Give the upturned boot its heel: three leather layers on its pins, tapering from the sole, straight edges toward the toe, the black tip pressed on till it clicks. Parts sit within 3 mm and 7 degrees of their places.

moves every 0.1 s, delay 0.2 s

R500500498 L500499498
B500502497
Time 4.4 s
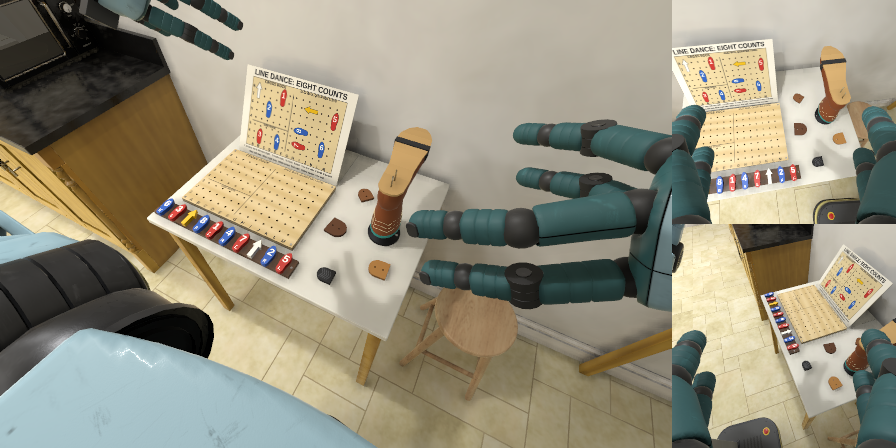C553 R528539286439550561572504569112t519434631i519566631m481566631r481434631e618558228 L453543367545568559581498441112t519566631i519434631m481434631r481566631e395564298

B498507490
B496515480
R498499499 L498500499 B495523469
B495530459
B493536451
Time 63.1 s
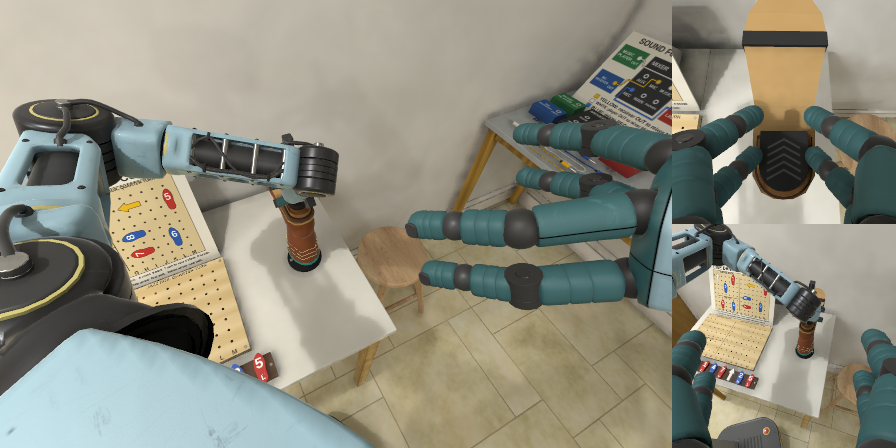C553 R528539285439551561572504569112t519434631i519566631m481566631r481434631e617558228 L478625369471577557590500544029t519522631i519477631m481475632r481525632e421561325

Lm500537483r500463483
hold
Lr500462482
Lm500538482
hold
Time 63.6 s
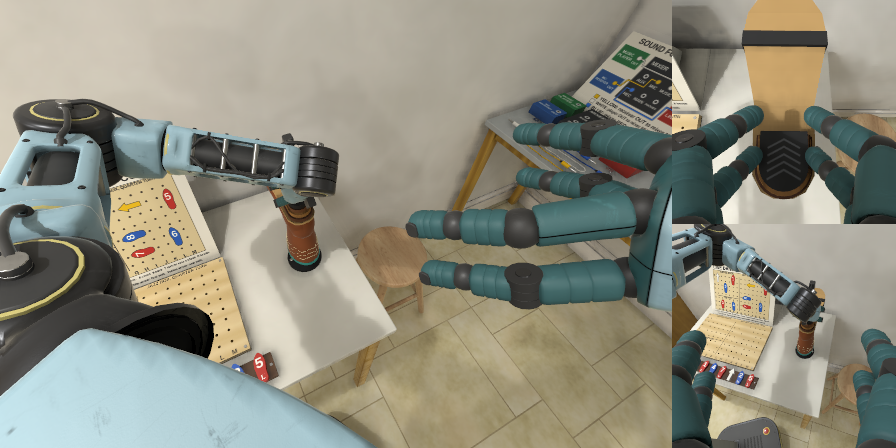C553 R528539286439551561572504569112t519434631i519566631m481566631r481434631e617558228 L478625369472577557590500544029t519522631i519477631m481475632r481525632e421561325

Lr500461481
L500502499m500539481
L500503499
L500505499
L500506499
L499507499
L499509499
L499510499
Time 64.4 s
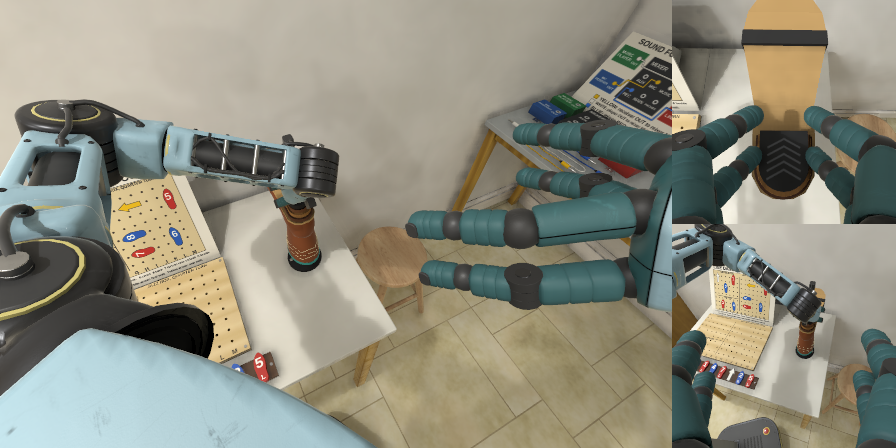C553 R528539286439550561572504569112t519434631i519566631m481566631r481434631e617558228 L478625369472577557590500544029t519522631i519477631m481475632r481525632e421561326

L499511499
L500512499r500461481
L500500500
hold
hold
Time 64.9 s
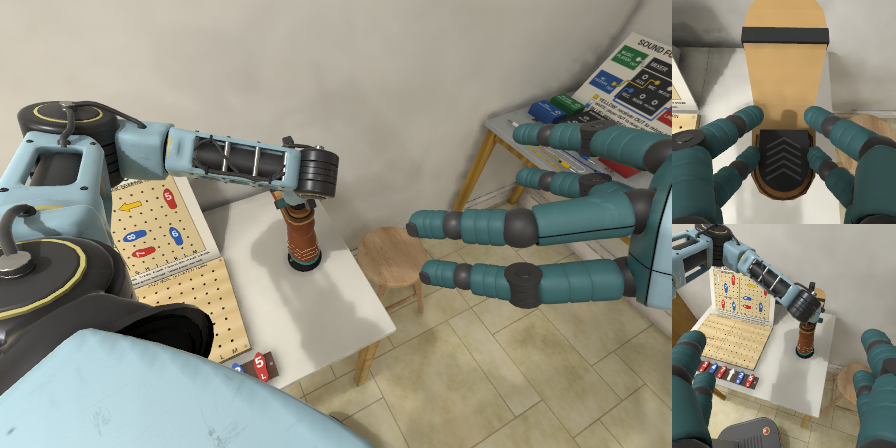C553 R528539286439550561572504569112t519434631i519566631m481566631r481434631e617558229 L478626369471577558589500545029t519522631i519477631m481475632r481525631e422562326

hold
L499499499501500500500
hold
L500499499
L500497499
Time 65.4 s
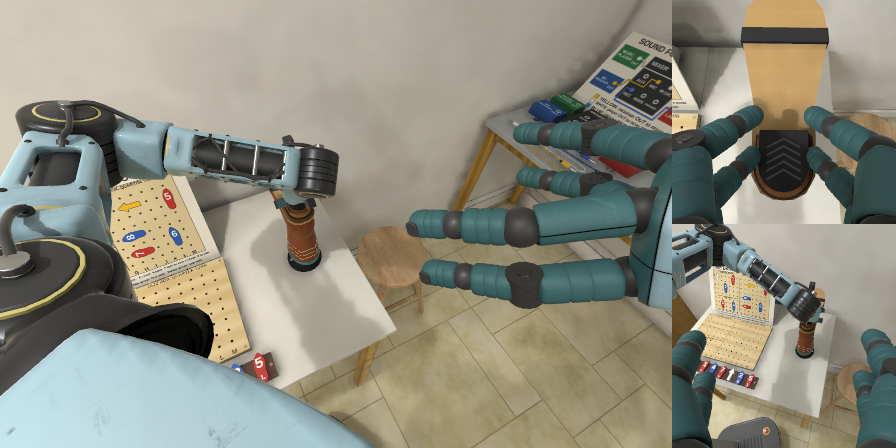C553 R528539286439550561572504569112t519434631i519566631m481566631r481434631e617558228 L478626369472577557590500544029t519522631i519477631m481475632r481525631e421561325

hold
hold
L500497499
hold
hold
L500499498
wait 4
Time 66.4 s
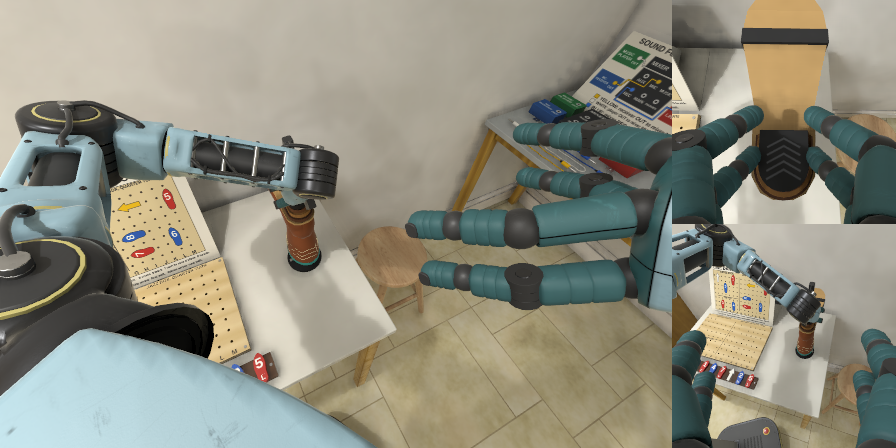C553 R528539285439551561572504569112t519434631i519566631m481566631r481434631e617558228 L478626368471577558590500544029t519522631i519477631m481475632r481525631e421561325

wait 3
Lt500508500i500493500m500533484r500467484
Lt500520500i500481500m500522491r500478491
Li500482500m500519492r500482492
Lm500516493r500484493
Lm500513494r500487494
Lm500510496r500490496
Lm500507497r500493497
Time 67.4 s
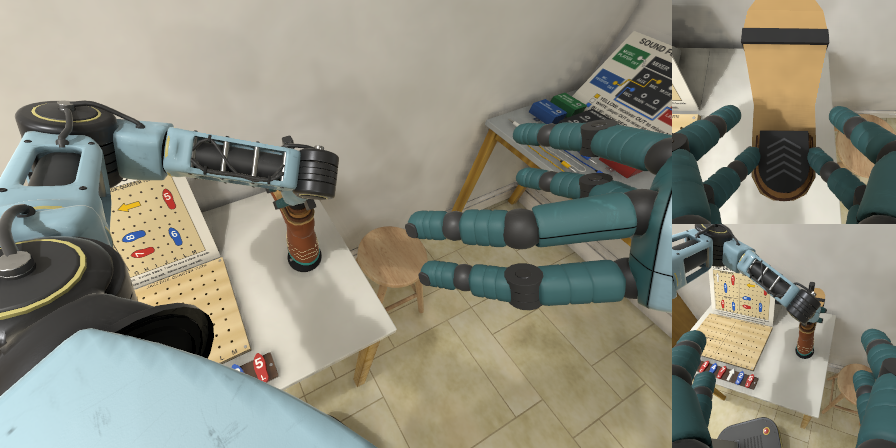C553 R528539285439551561572504569112t519434631i519566631m481566631r481434631e617558227 L478626368471577558590500544067t519542631i519458631m481474630r481526630e421561325

Lm500504498r500495498
Lm500502499r500498499
Lm500499500r500501500
Lm500496501r500504501
Lm500494501r500506501
Lm500490501r500510501
L500500499m500489501r500511501
Lm500491501r500509501
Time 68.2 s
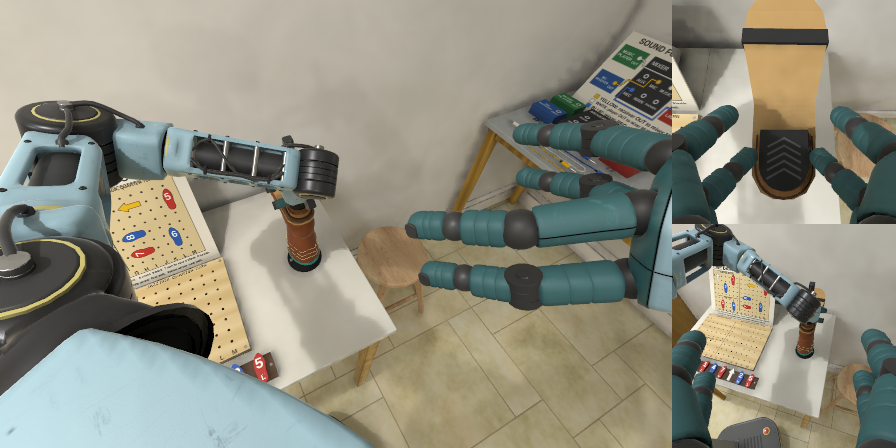C553 R528539285439550561572504569112t519434631i519566631m481566631r481434631e617558228 L478625368472577558590500544068t519542631i519458631m481470630r481530630e421561325

hold
L500497498m500497500r500503500
L500490494
L500480488
L498468481
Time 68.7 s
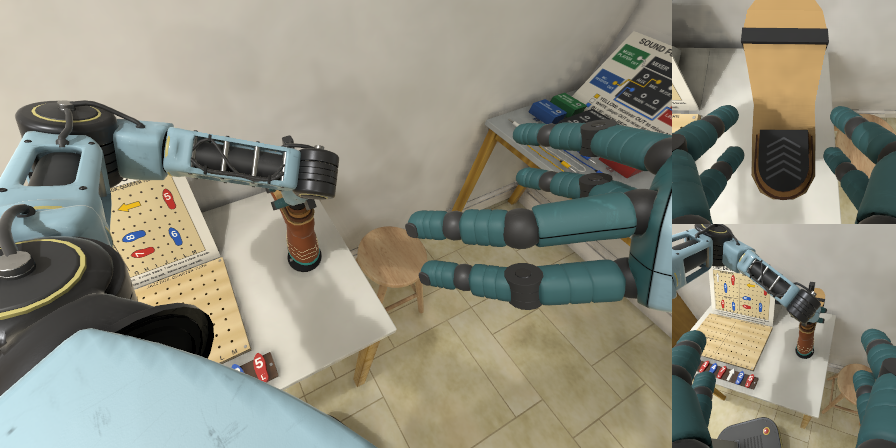C553 R528539285439551561572504569112t519434631i519566631m481566631r481434631e617558228 L478625368472577557590500544068t519542631i519458631m481459631r481541631e421561325

L495459477
L494452478
L493451482
L495456488
L497465493
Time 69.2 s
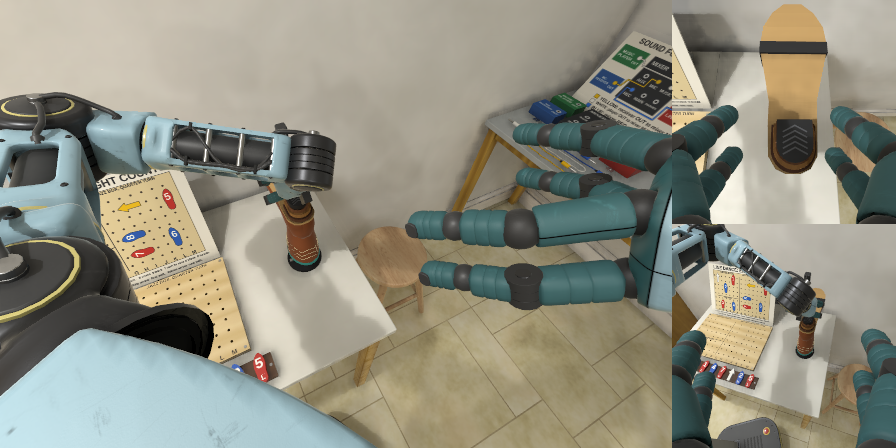C553 R528539285439550561572504569112t519434631i519566631m481566631r481434631e617558228 L477610361472577558590499544068t519542631i519458631m481458631r481542631e416557323

L498478496
hold
hold
hold
hold
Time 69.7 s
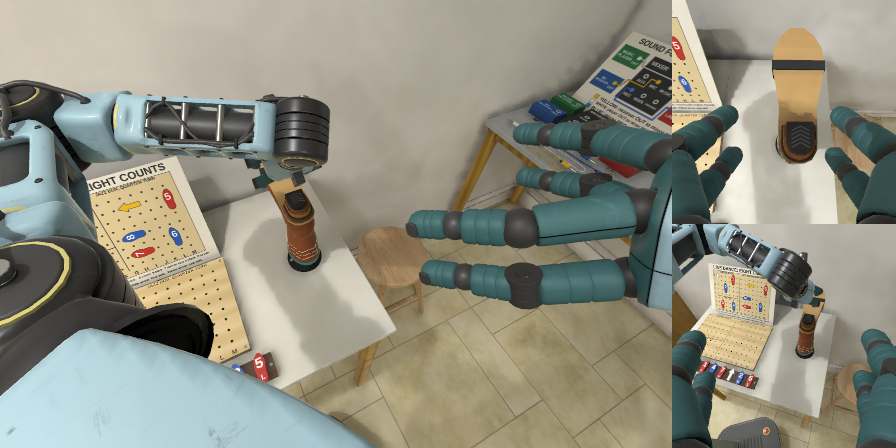C553 R528539286439550561572504569112t519434631i519566631m481566631r481434631e617558228 L475600359472577558590500544068t519542631i519458631m481458631r481542631e415554322

hold
hold
hold
hold
hold
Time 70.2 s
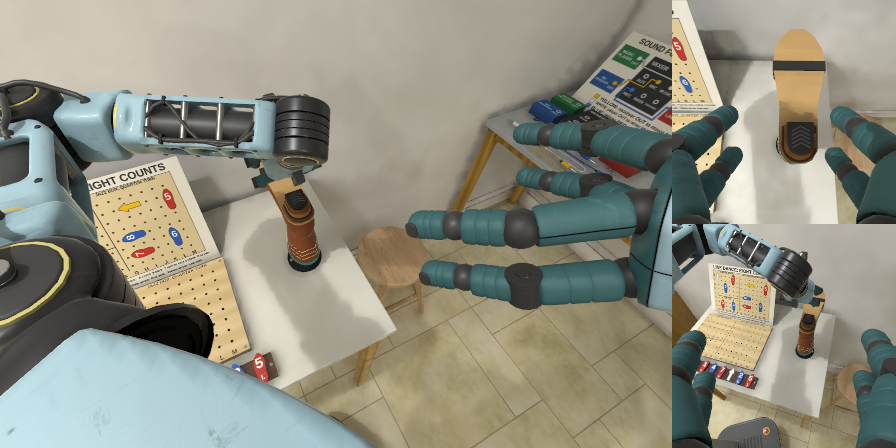C553 R528539286439551561572504569112t519434631i519566631m481566631r481434631e617558228 L475599359472577557590500544068t519542631i519458631m481458631r481542631e415554322

hold
hold
hold
hold
hold
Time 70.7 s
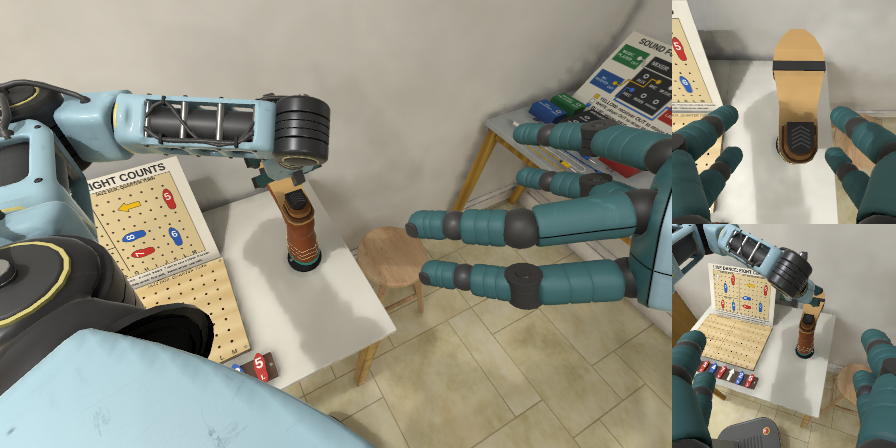C553 R528539286439551561572504569112t519434631i519566631m481566631r481434631e617558228 L475599359471577557590500544068t519542631i519458631m481458631r481542631e415554322

done
